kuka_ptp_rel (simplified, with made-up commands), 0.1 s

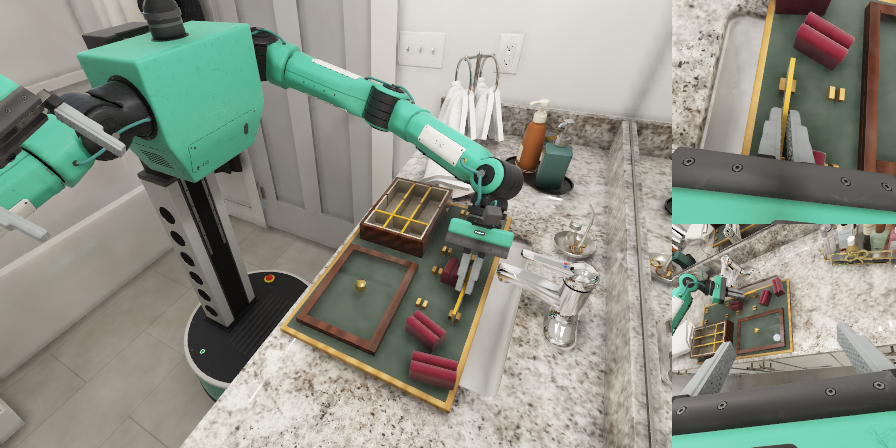R joints -6 75 60 130 -79 92 38, 403 -437 404, 71 27 -65, 9 -95 -31, 110. L joints 74 4 -73 42 -81 68 -61, 772 -70 52, 0 -59 -80, -100 0 0, 7. Torso joints 679. Base. Camera 822 -574 599, -43 65 -63, 86 50 -7

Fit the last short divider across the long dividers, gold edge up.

L: GRIP(0.0)
